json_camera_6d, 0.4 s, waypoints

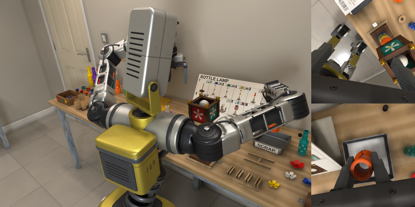R 587 70 1151, 38 65 65, 72 23 -65, 30. L 74 -98 1058, 11 90 42, 99 -9 -6, 110. Base. Camera 770, -10 -90 -43
{"right": {"position": [0.587, 0.070, 1.151], "rotation": [0.576, -0.721, 0.385, 0.724, 0.231, -0.650], "gripper": 0.030}, "left": {"position": [0.074, -0.098, 1.058], "rotation": [0.014, -0.426, 0.905, 0.994, -0.093, -0.060], "gripper": 0.110}, "base": [0.000, 0.000, 0.000]}

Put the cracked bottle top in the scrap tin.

{"right": {"position": [0.587, 0.070, 1.150], "rotation": [0.576, -0.721, 0.385, 0.724, 0.231, -0.650], "gripper": 0.024}, "left": {"position": [0.054, -0.101, 1.064], "rotation": [-0.011, -0.431, 0.902, 0.995, -0.098, -0.034], "gripper": 0.110}, "base": [0.000, 0.000, 0.000]}
